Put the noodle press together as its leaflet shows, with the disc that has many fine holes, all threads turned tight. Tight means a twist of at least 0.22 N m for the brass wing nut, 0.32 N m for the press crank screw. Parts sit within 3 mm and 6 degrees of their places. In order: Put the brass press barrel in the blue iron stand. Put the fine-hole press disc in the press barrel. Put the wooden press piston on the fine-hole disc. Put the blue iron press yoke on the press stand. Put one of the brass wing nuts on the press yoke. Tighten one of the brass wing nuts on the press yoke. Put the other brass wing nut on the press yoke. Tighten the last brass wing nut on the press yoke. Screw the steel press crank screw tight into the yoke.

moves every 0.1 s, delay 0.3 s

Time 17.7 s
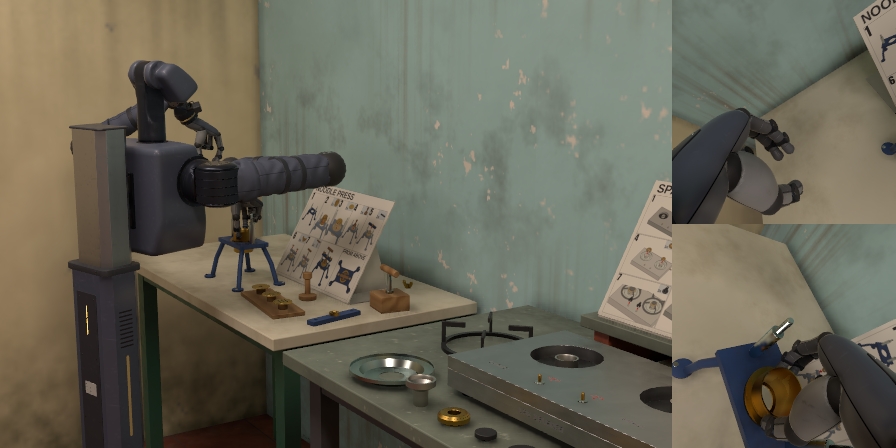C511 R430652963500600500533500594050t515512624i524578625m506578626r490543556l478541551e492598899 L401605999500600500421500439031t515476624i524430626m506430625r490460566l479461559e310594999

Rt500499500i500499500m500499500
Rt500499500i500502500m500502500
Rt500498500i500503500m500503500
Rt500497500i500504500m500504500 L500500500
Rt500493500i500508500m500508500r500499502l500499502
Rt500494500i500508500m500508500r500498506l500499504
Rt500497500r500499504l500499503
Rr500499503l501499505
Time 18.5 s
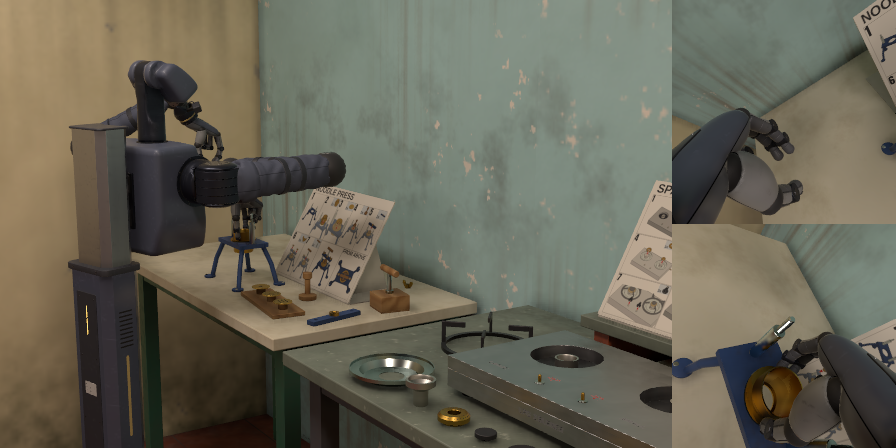C511 R430653963500600500533500594058t515509625i524582625m506582626r490543556l478541551e492598900 L401605999500600500421500439031t515476624i524430626m506430625r490460566l479461559e310594999

Rr500499505
R500496500l501499504
R500488500r500500504
R500479498500499500500
R500472494500497500500l500500501e504481493
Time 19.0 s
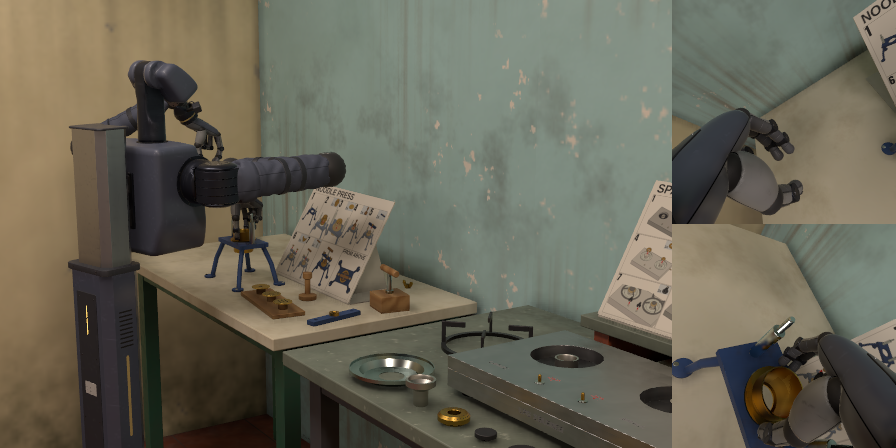C511 R430652963500600500533500594069t515504625i524589625m506589626r490540563l479540557e492598900 L401605999500600500421500439031t515476624i524430626m506430625r490460566l479461559e310594999

R502467487500493500500r500500501
R503464477500487500500
R504465471500482500500
R506468470500481500500
R507472472500481500500
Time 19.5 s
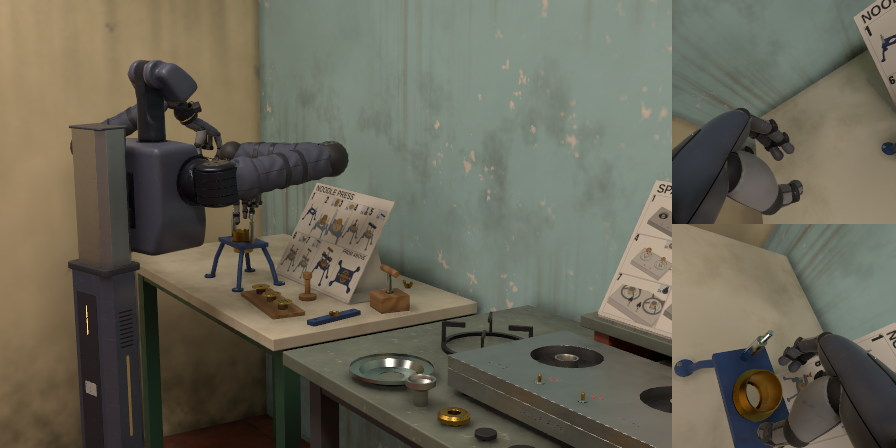C511 R430639960500600500526500597069t515504625i524589625m506589626r490540566l479539560e494591896 L401605999500600500421500439031t515476624i524430626m506430625r490460566l479461559e310594999

R507476473500480500500
R509481474500480500500
R511485476499481501500
R512490477499481501500
R513494478499481500500
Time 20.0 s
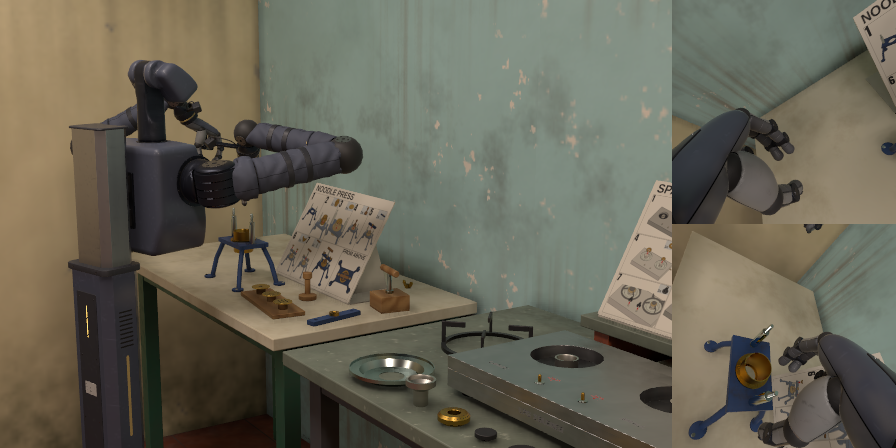C511 R434623944501600501490499599069t515504625i524589625m506589626r490540566l479539560e503586877 L401605999500600500421500439031t515476624i524430626m506430625r490460566l479461559e310594999

R513500479500481500500e506512466
R514504479500481500500e504513467
R514509478499481500500e503517470
R513513478499480500500e501517473
R512517477500480500500
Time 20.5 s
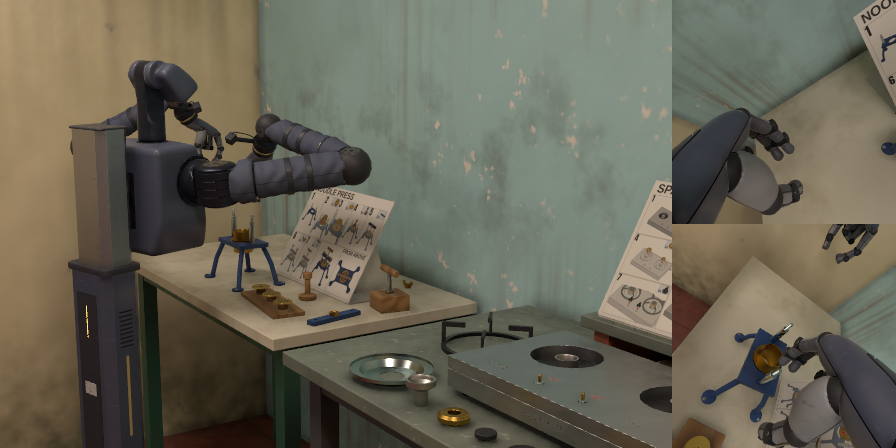C511 R440620932500600501456499590069t515504625i524589625m506589626r490540566l479539560e507590858 L401605999500600500421500439031t515476624i524430626m506430625r490460566l479461559e310594999

R511519476500481500500
R510522475499481500500
R510524474499481500500
R509526474500481500500
R508528473500481500500
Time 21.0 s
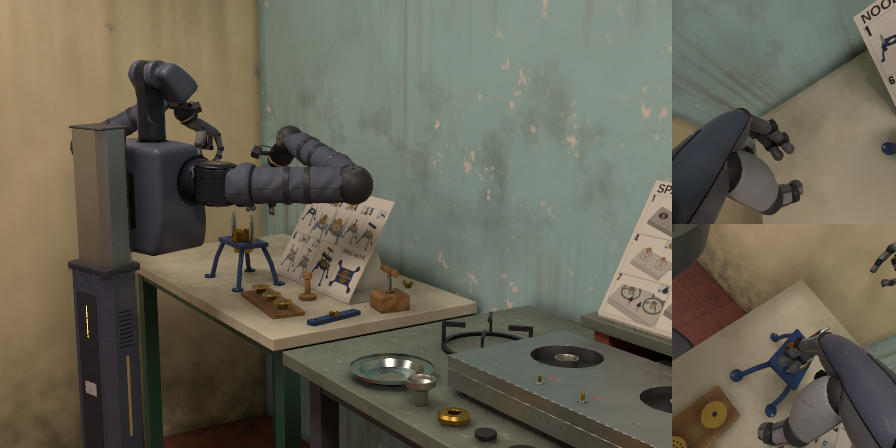C511 R447630918500600500425500566069t515504625i524589625m506589626r490540566l479539560e507601839 L401605999500600500421500439031t515476624i524430626m506430625r490460566l479461559e310594999

R508530472500480500500
R508532472500480500500
R507534473500481499500
R506536475500483499500
R505532481500488500500
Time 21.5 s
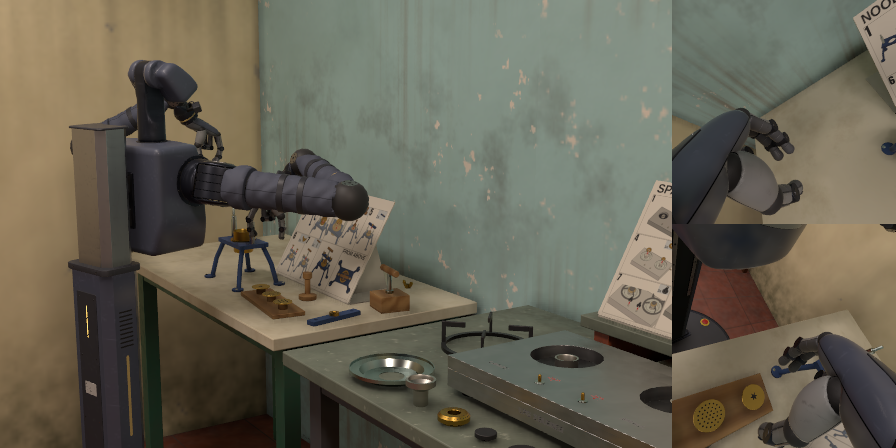C511 R451644905500600500407499538069t515504625i524589625m506589626r490540566l479539560e504607827 L401605999500600500421500439031t515476624i524430626m506430625r490460566l479461559e310594999

R503524491499494500500
R501515498
hold
R499501500
hold
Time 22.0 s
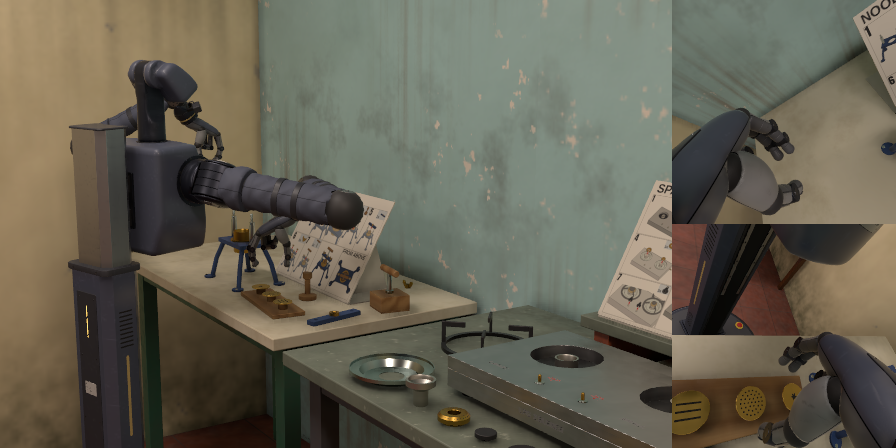C511 R454660895500600500401500517069t515504625i524589625m506589626r490540566l479539560e501611820 L401605999500600500421500439031t515476624i524430626m506430625r490460566l479461559e310594999

hold
R500508500t500504500i500495500m500495500
R500517501e500503502
R500527500t500504500i500495500m500495500e500504501
R500531500501500500500t500501500i500499500m500499500
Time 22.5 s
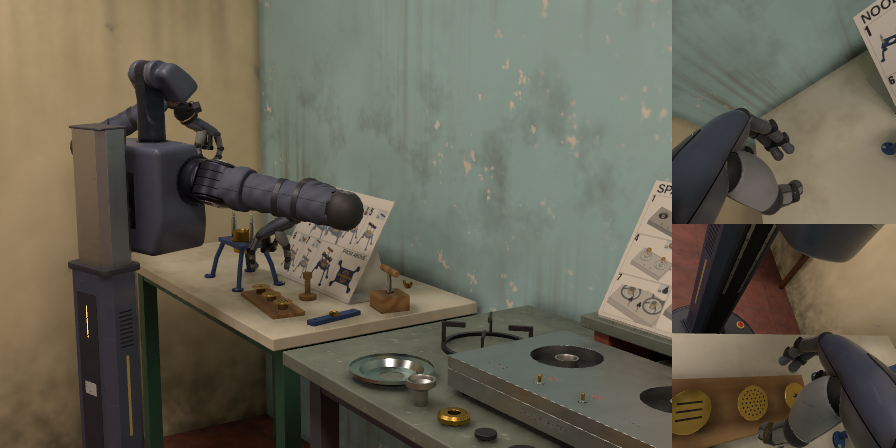C511 R454661895500600500401500517069t515504625i524589625m506589626r490540566l479539560e501611820 L401605999500600500421500439031t515476624i524430626m506430625r490460566l479461559e310594999

R499528500t500506500i500497500m500497499r500500499l500500499
R500521500t500502500i500499500m500499500r500501500l501500500
R500515500t500505500i500497500m500497500r500500499
R500512500t500499500i500501500m500501500r500500501
hold
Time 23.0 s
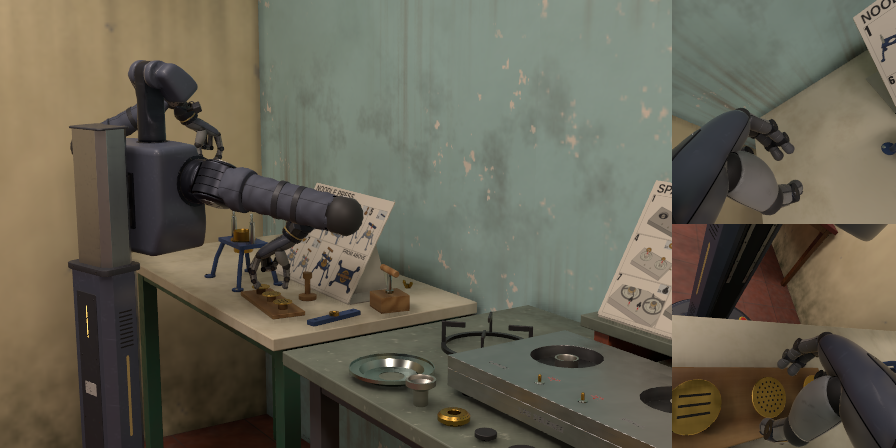C511 R454676895500600500401500517056t515511625i524582625m506582625r490540566l479539559e501615821 L401605999500600500421500439031t515476624i524430626m506430625r490460566l479461559e310594999

R500502500t500499500i500501500m500501500
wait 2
Rt500505500i500495500m500495500
hold
Ri500495500m500495500
Rt500504500i500495500m500495500
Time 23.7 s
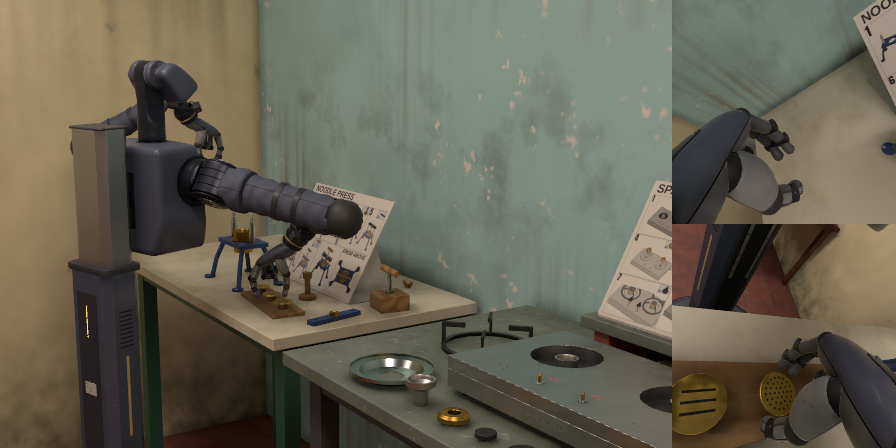C511 R454679895500600500401500517057t515511625i524583625m506583625r490540566l479539560e501616821 L401605999500600500421500439031t515476624i524430626m506430625r490460566l479461559e310594999

Rt500504500i500495500m500495500
Rt500499500i500495500m500495500
Rt500504499i500499499m500499499r500500499l500500499
Rt500505499r500500497l500500498
Rt500508499i500499499m500499499l500500497
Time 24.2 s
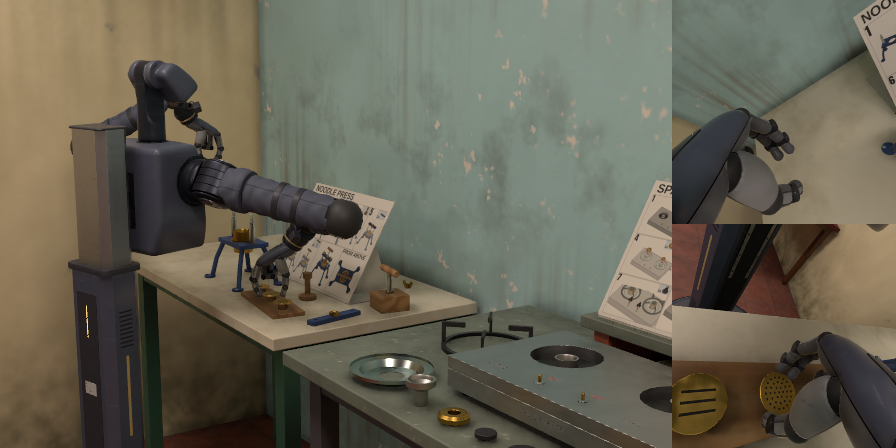C511 R454679895500600500401500517046t515515625i524576626m506576626r490540566l479539560e501616821 L401605999500600500421500439031t515476624i524430626m506430625r490460566l479461559e310594999

Ri499498500r500500497
R500496500t500505500r500500497l500500498
R500488500
R498478505500503500500
R496468513500508500500i500497500r500501499l500501499
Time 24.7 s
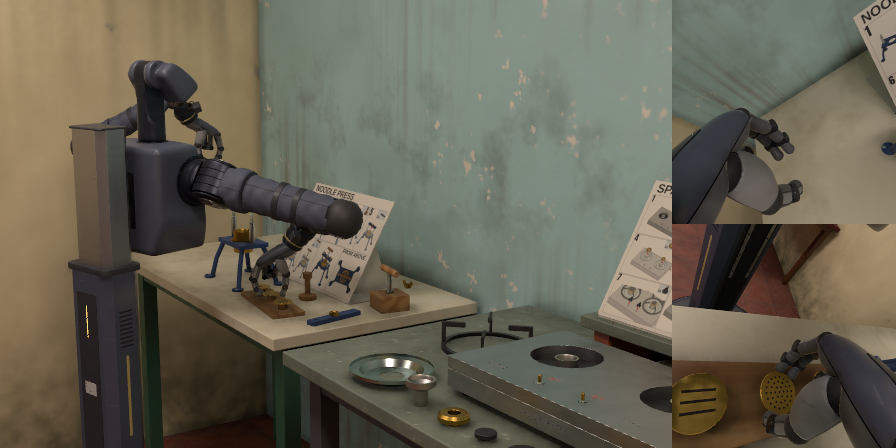C511 R454679895500600500401500517045t515516624i524576625m506576625r490540563l479539557e501616821 L401605999500600500421500439031t515476624i524430626m506430625r490460566l479461559e310594999

R494463522500513500500
R492462528500517500500
R491463531500519500500
R491464532500519500500e509491525
R491465531500519501500
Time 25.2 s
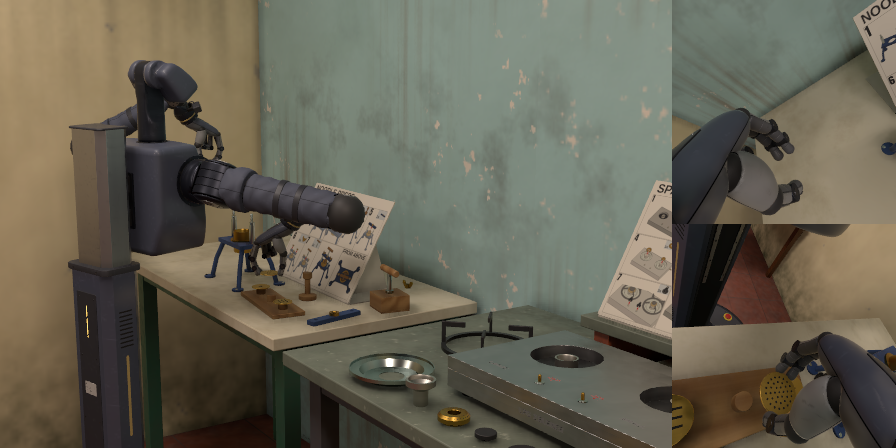C511 R452664902500600500405500531045t515516625i524576625m506576625r490541561l479540555e502614823 L401605999500600500421500439031t515476624i524430626m506430625r490460566l479461559e310594999

R491465531500519501500
R491466531500520500500
R491468532500520500500
R491469532500519500500
R491469532500519500500
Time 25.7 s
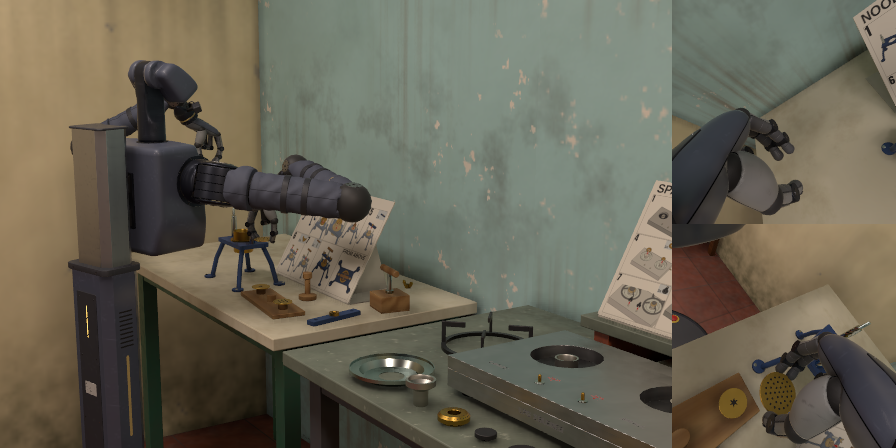C511 R447645919500600500422500562045t515516625i524576625m506576625r490541561l479540555e506609837 L401605999500600500421500439031t515476624i524430626m506430625r490460566l479461559e310594999

R490471532501520500500
R489473532501520500500
R489477530500519500500e494475537
R489481529500519500500
R489487527500519500500
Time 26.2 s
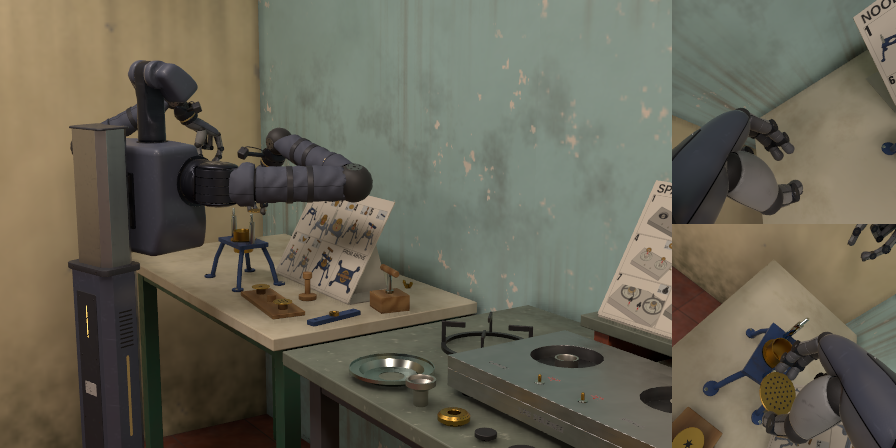C511 R442628937500600500449500586045t515516625i524576625m506576625r490541561l479540555e508601857 L401605999500600500421500439031t515476624i524430626m506430625r490460566l479461559e310594999

R489494524501519500500
R490500521501520500500
R490504519500520500500
R490508517500519500500
R491512515501519500500
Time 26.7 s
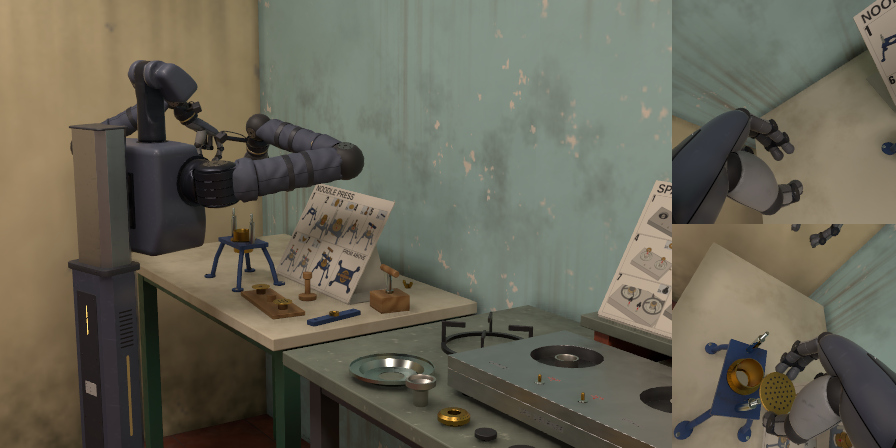C511 R436621951500600500483500598045t515516625i524576625m506576625r490541561l479540555e504590876 L401605999500600500421500439031t515476624i524430626m506430625r490460566l479461559e310594999

R492519514501519500500
R492526513500519500500
R493532510500516500500
R495535507500511499500e491513517
R497532503500507499500e494511511
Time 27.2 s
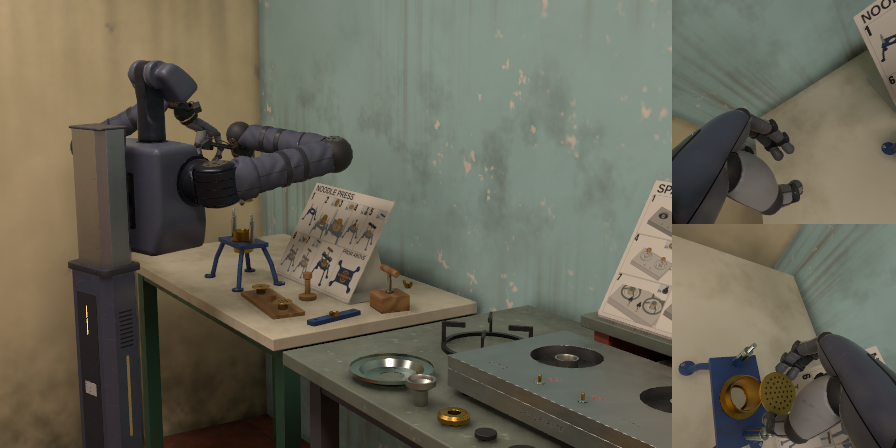C511 R432628960500600500519500598045t515516625i524576625m506576625r490541561l479540555e497587891 L401605999500600500421500439031t515476624i524430626m506430625r490460566l479461559e310594999

R499523501
R500513499
hold
R500501500t501505499m500498500
R500500500
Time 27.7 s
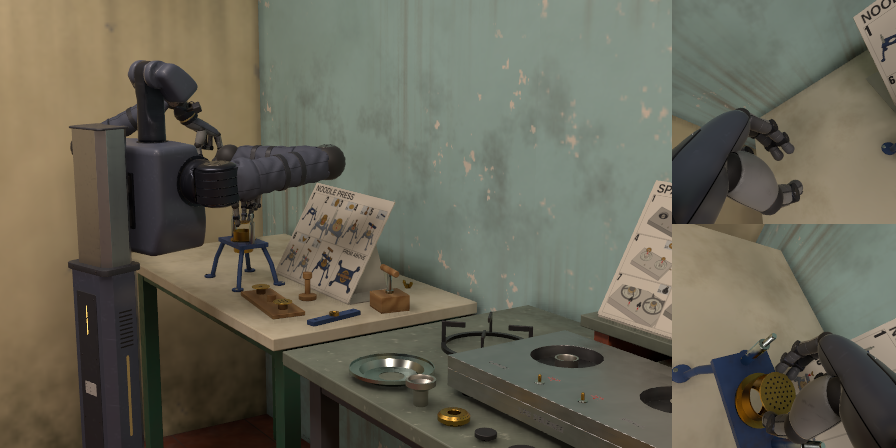C511 R430644963500600500534500594045t515516625i524576625m506576625r490541561l479540555e492593899 L401605999500600500421500439031t515476624i524430626m506430625r490460566l479461559e310594999

hold
R500501500
R500504501
R500506501
R500506501
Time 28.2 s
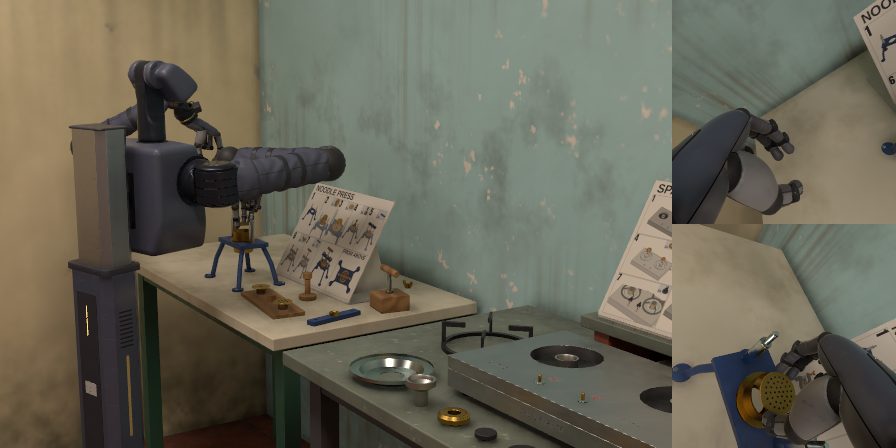C511 R430645963500600500533500594045t515516624i524576625m506576625r490541561l479540555e492594899 L401605999500600500421500439031t515476624i524430626m506430625r490460566l479461559e310594999

R500504500
hold
hold
hold
Rt500502500i500499500m500499500
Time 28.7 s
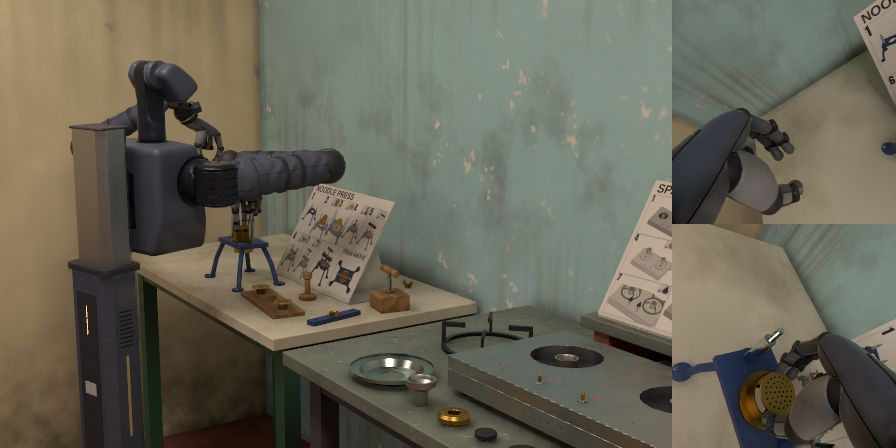C511 R430647963500600500533500594046t515516624i524576626m506576625r490541561l479540555e492596900 L401605999500600500421500439031t515476624i524430626m506430625r490460566l479461559e310594999

Rt500501500i500499500m500499500
R500500500t500498500i500502500m500502500
Rt500497500i500503500m500503500
Rt500496500i500504500m500505500
Rt500495500i500506500m500506500r500500501l500500501
Rr500500502l500499502
Rt500498500r500499504l500499503
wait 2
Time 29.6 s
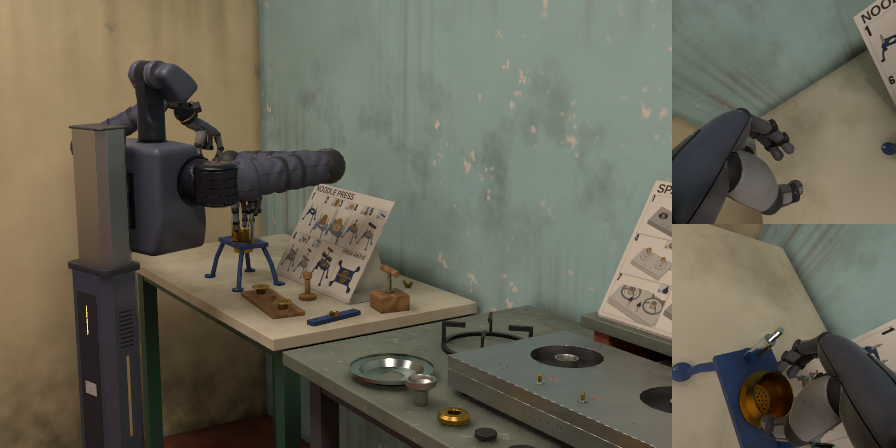C511 R430647963500600500533500594054t515512624i524580626m506581625r490541561l478540555e492596900 L401605999500600500421500439031t515476624i524430626m506430625r490460566l479461559e310594999

Rr500500502l501500502
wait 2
R500492500
R500483500
R501474499500499500500
R503469497500498500500
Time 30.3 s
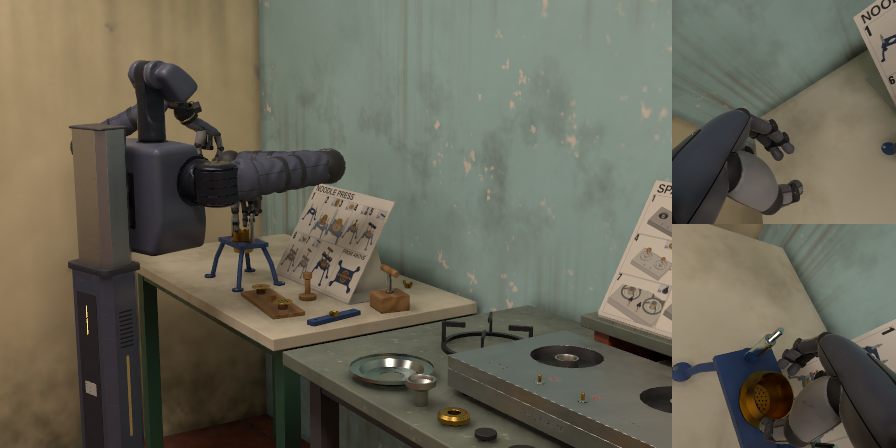C511 R430647963500600500533500594059t515510624i524584626m506584625r491540566l479539560e492596900 L401605999500600500421500439031t515476624i524430626m506430625r490460566l479461559e310594999

R507463490500492500500
R512461484500486501500
R516467479500483501500e519489463
R517476477500482500500e520495460
R518483477500481500500e518501459
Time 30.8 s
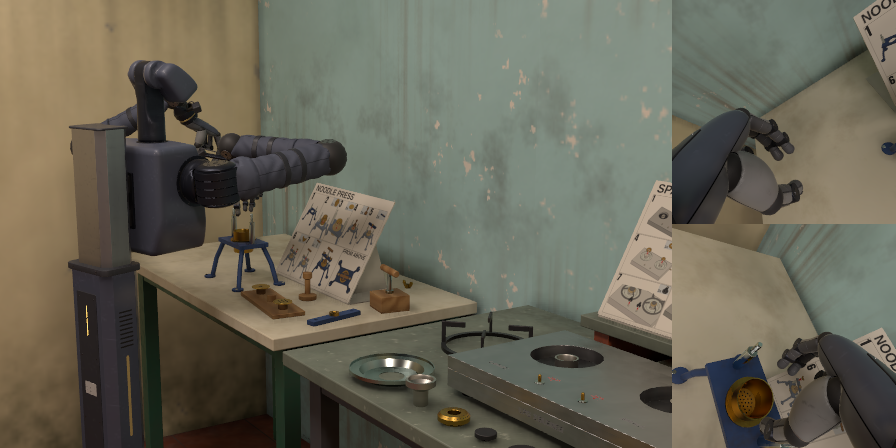C511 R432631961500600500525500597059t515510624i524584626m506584625r491540566l479539560e496588892 L401605999500600500421500439031t515476624i524430626m506430625r490460566l479461559e310594999

R519487477500481500500
R520491475499481500500
R522493474499481500500
R524495473500481500500
R526497472500481500500
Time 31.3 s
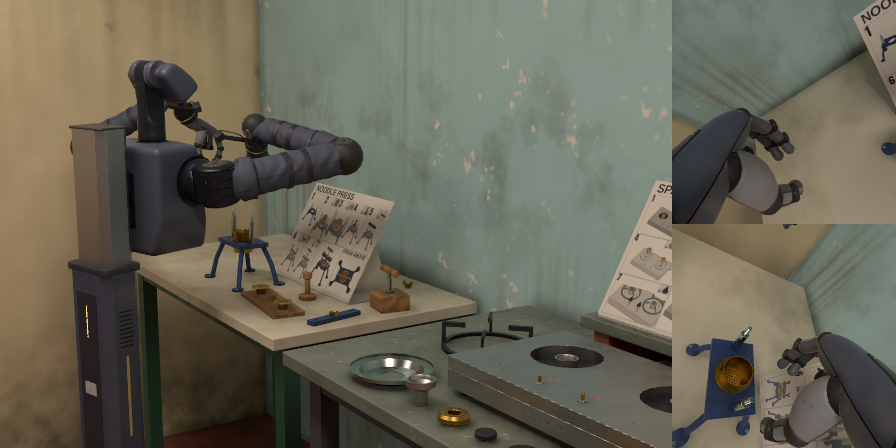C511 R440620950500600501495499600059t515510624i524584626m506584625r491540566l479539560e504587875 L401605999500600500421500439031t515476624i524430626m506430625r490460566l479461559e310594999

R528503471500480500500
R529509471499480500500
R529517471499481500500
R528522472500481500500
R526527474500481500500
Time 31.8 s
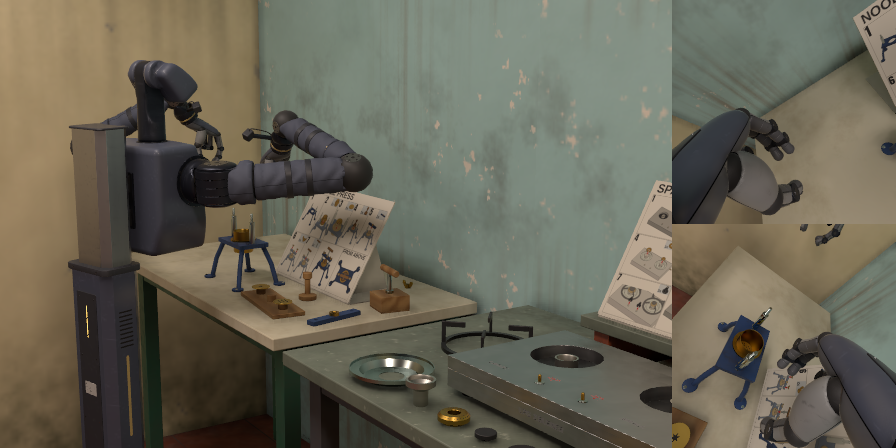C511 R455619933500600501456499590059t515510624i524584626m506584625r491540566l479539560e508597846 L401605999500600500421500439031t515476624i524430626m506430625r490460566l479461559e310594999

R525530475499481500500
R524533476499481500500
R522536477500481499500e493508478
R519539479500482499500e494507483
R516538482500485500500e496507488
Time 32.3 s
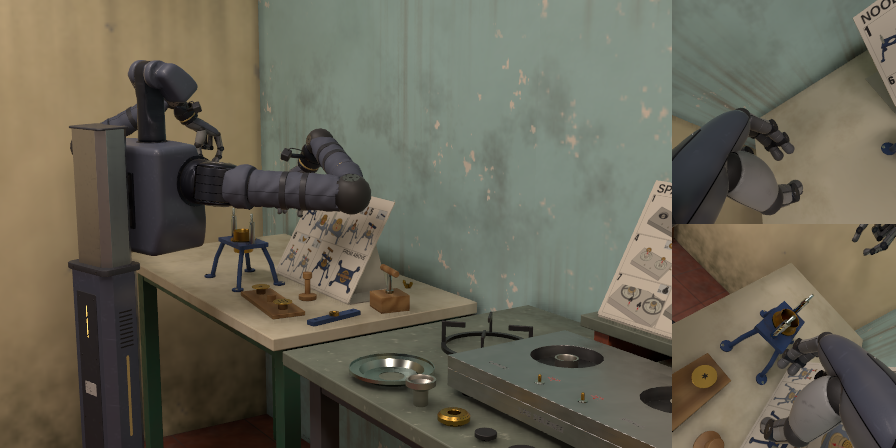C511 R468631920499600500430499572059t515510624i524584626m506584625r491540566l479539560e506604831 L401605999500600500421500439031t515476624i524430626m506430625r490460566l479461559e310594999

R510531489500491500500
R504520497
R501510500
hold
hold
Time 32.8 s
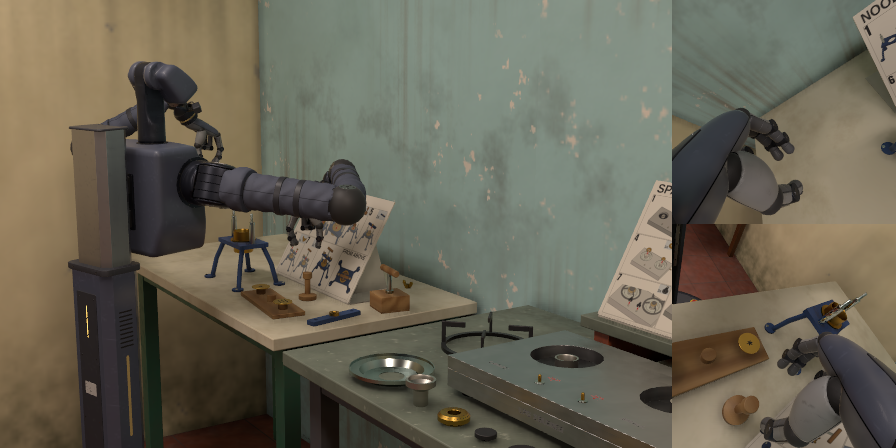C511 R477650910499600500413499550059t515510624i524584626m506584625r491540566l479539560e503609823 L401605999500600500421500439031t515476624i524430626m506430625r490460566l479461559e310594999

hold
R500508500t500505500i500496500m500496500
R499516500t500506500i500490500m500495500
R499525500i500495500m500495500
R500529500t500504500i500495500m500495500
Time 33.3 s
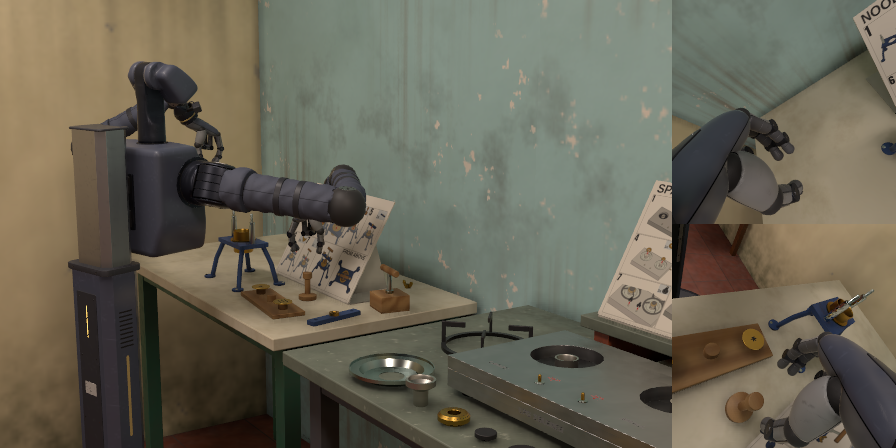C511 R478653910500600500413500549059t515510624i524584626m506584625r491540566l479539560e503609822 L401605999500600500421500439031t515476624i524430626m506430625r490460566l479461559e310594999

R500526500t500504500i500497500m500495500
R500519500
R500515500t500499500i500499500m500499500
R500512499t500504500i500497500m500498500r500500498l500500499
R500507499t500502500i500500499m500499500r499500500l500499500
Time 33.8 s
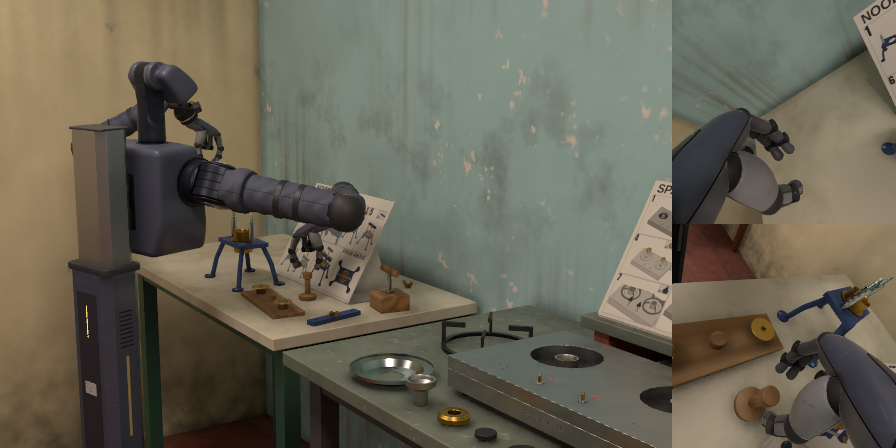C511 R477665910499600500413500549044t515516624i524575626m506576625r491540566l479539560e502613822 L401605999500600500421500439031t515476624i524430626m506430625r490460566l479461559e310594999

Rt500504500i500498500m500498500r500500499l500500499
Rt500501500i500501500m501500500r500500501l500500501
hold
Rt500503500i500496500m500496500
Rt500511500i500488500m500488500
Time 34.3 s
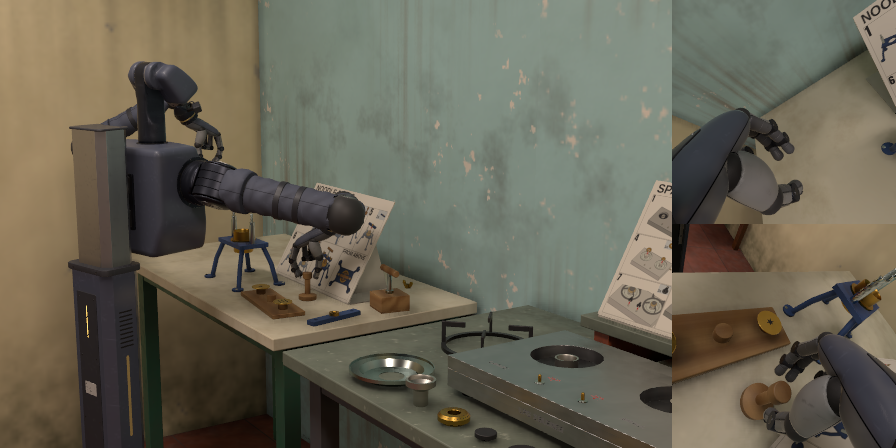C511 R477670910500600500413500549038t515520624i524573625m506573625r490540566l479539559e502615822 L401605999500600500421500439031t515476624i524430626m506430625r490460566l479461559e310594999

Rt500512500m500488500
Rt500502500i500499500m500499500l500500499
Rt500507498i499497499m500497498r500500498l500500498
Rt501515495i499494497m499493496r500500497l501500497
Rt502521494i498489497m499489496
Rt501518494r500500497l501501497
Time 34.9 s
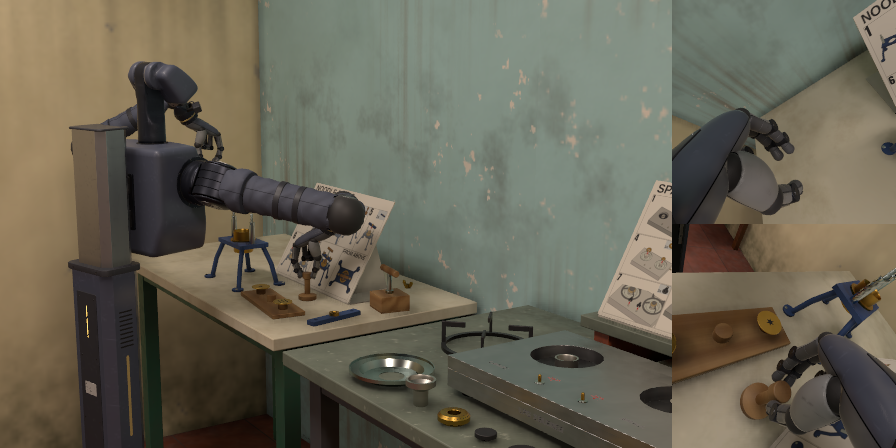C511 R477670910500600500413500549023t515527625i524565626m507566626r490540566l479539560e502615822 L401605999500600500421500439031t515476624i524430626m506430625r490460566l479461559e310594999

R500498500r500500497
R500492500l500500498
R499483501r500500497l500500498
R494473507500505500500l500500498
R488465514500510500500
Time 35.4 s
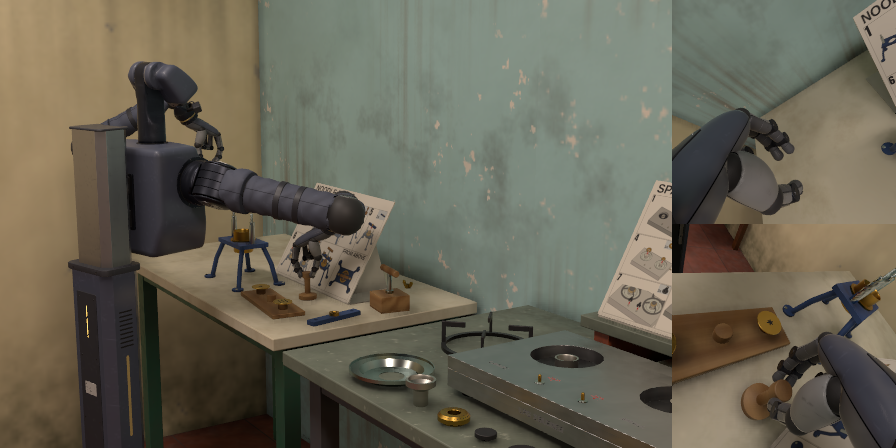C511 R477670910500600500413500550018t516531624i523563625m506564625r490540561l479540556e502614822 L401605999500600500421500439031t515476624i524430626m506430625r490460566l479461559e310594999

R483461519500514500500r500501498l500501498e504490511
R480459523500517500500e506488515
R478460525500519500500
R478462526500519500500r499501498l500501499
R479462527500519500500
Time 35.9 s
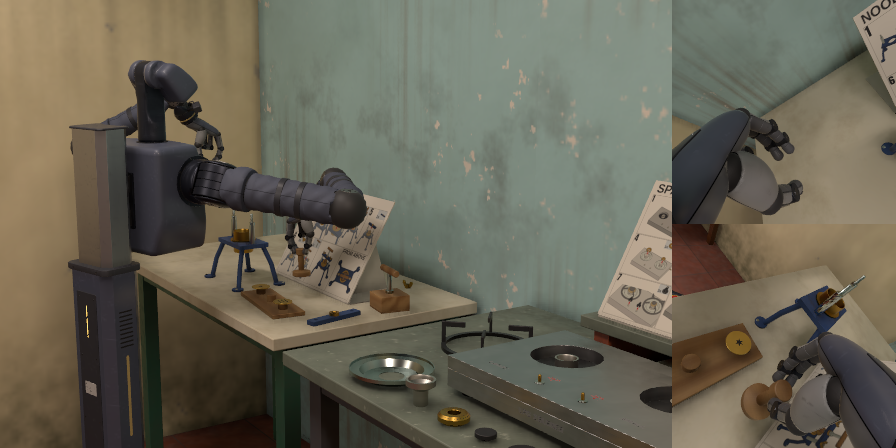C511 R472653916500600500422500563018t516531624i523563625m506564625r491540558l479540553e503611825 L401605999500600500421500439031t515476624i524430626m506430625r490460566l479461559e310594999

R478462527500519500500
R477463527500519501500t500517495i499491497r500502499l500500499
R478463528500519501500
R478463531500520500500e501472545
R477464532500520500500
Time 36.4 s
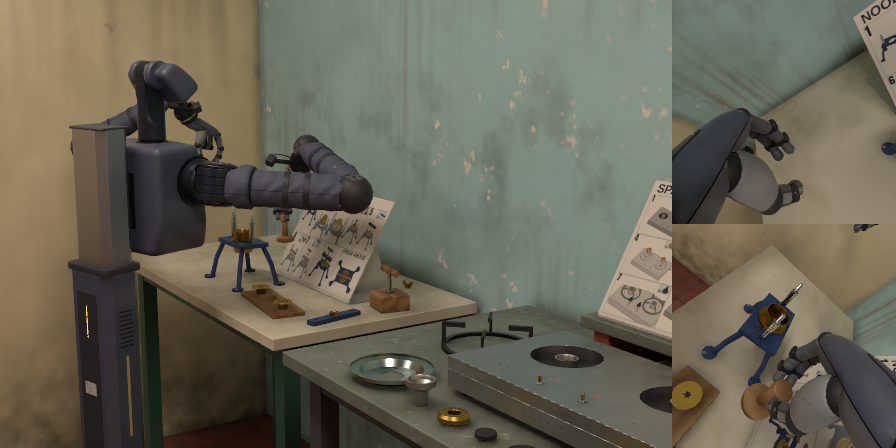C511 R460632930500600500449500586018t516531624i523563625m506564625r490541556l478542551e507605840 L401605999500600500421500439031t515476624i524430626m506430625r490460566l479461559e310594999

R476468532500519500500
R476473532501519500500
R476481530501519500500
R476490526500519500500
R476499521500519500500
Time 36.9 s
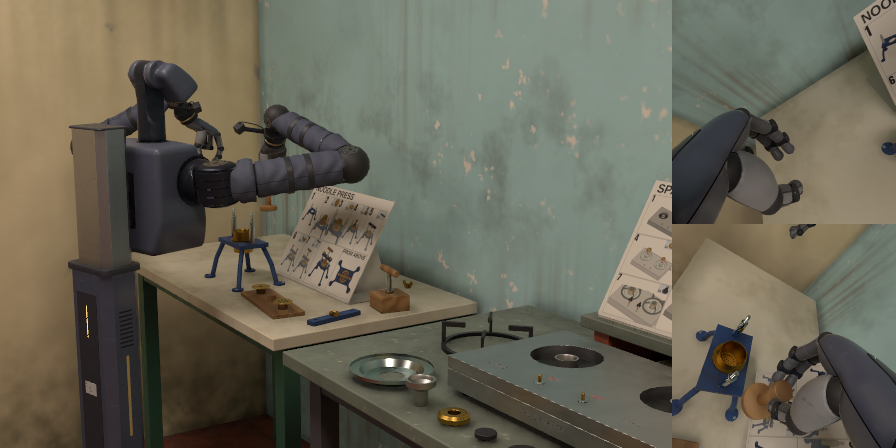C511 R447612949500600500486500599018t515531624i524562625m506564625r490543556l478541551e505587870 L401605999500600500421500439031t515476624i524430626m506430625r490460566l479461559e310594999

R476508518501519500500
R477520515501518500500e481490531
R479530512500517500500
R485535507500512500500
R492534503500507500500
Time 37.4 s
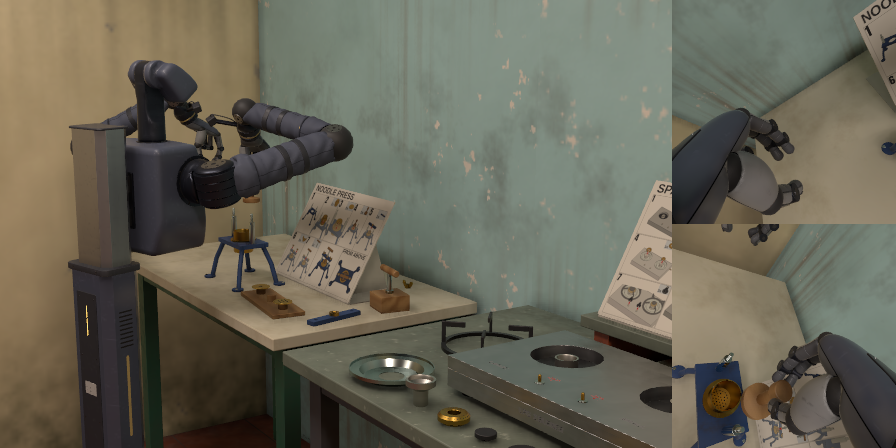C511 R435612960500600500518500598018t515531624i524562625m506564625r490543556l478541551e497579887 L401605999500600500421500439031t515476624i524430626m506430625r490460566l479461559e310594999

R498527500
R500517499
R500508500
hold
hold
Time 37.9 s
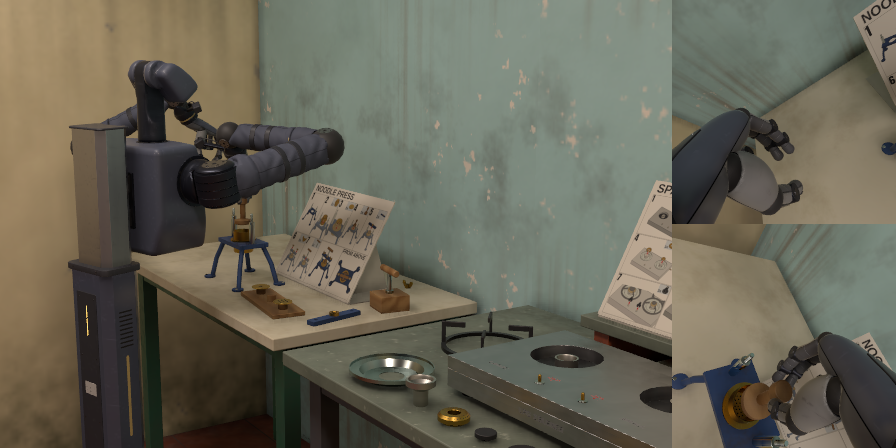C511 R430629963500600500533500594018t515531624i524562625m506564625r490543556l478541551e491583898 L401605999500600500421500439031t515476624i524430626m506430625r490460566l479461559e310594999

hold
R499504500
R499508500
R499510500
R500511500
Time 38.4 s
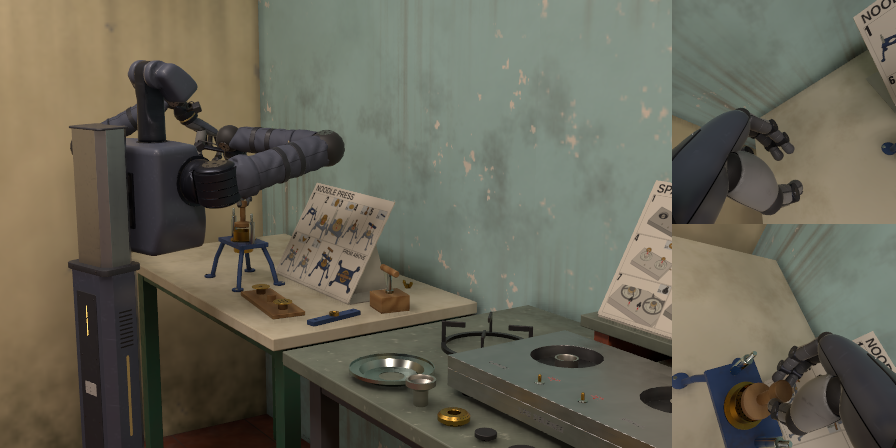C511 R429630963500600500533500594018t515531624i524562625m506564625r490543556l478541551e492584898 L401605999500600500421500439031t515476624i524430626m506430625r490460566l479461559e310594999

R500514500
R500517500
R500518500
R500518500e499507502
R500518499
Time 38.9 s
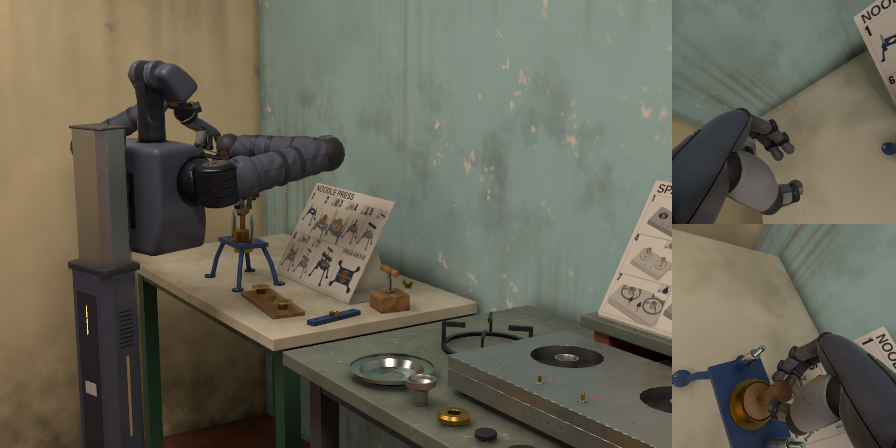C511 R429638963500600500533500594018t515531624i524562625m506564625r490543556l478541551e492589899 L401605999500600500421500439031t515476624i524430626m506430625r490460566l479461559e310594999

R500516499
R500511500
R500507500
R500503500
hold
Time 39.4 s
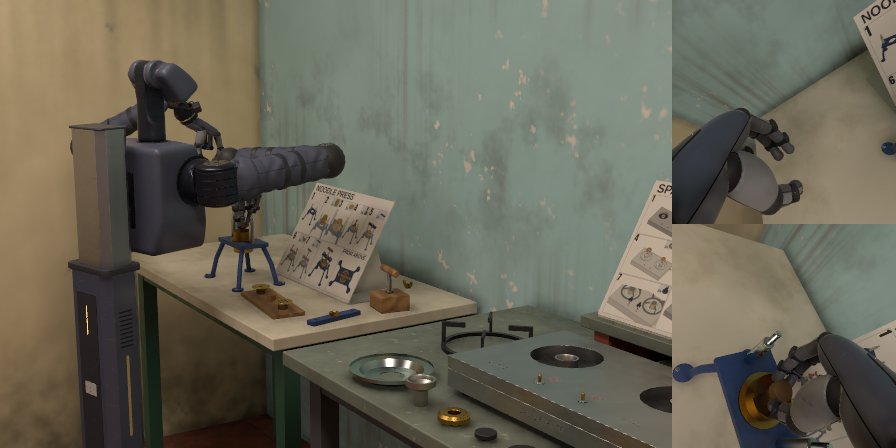C511 R429646963500600500533500594018t515531624i524562625m506564625r490543556l478541551e492592899 L401605999500600500421500439031t515476624i524430626m506430625r490460566l479461559e310594999

hold
hold
Rt501509498i499496499m500495498
Rt500501500i500500501m500499500
Rt500499500i500502500m500502500
Rt500498500i500503500m500503500
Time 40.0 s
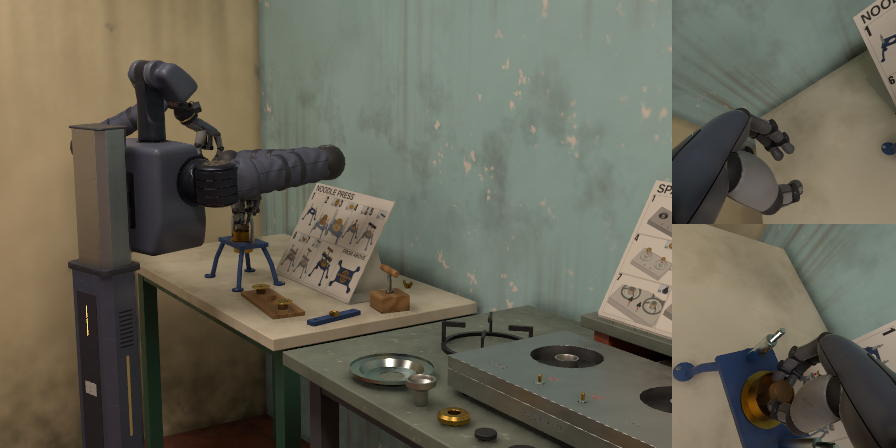C511 R429647963500600500533500594018t515530624i524562625m506564625r490543556l478541551e492593900 L401605999500600500421500439031t515476624i524430626m506430625r490460566l479461559e310594999

Rt500497500i500504500m500504500
Rt500492500i500509500m500508500r500499502l500499501
Rt500492500i500508500r500497503l501498505
Ri500507500r500498506l500499504
Rm501502500r500499504l501498504
Rr500500503l500499504
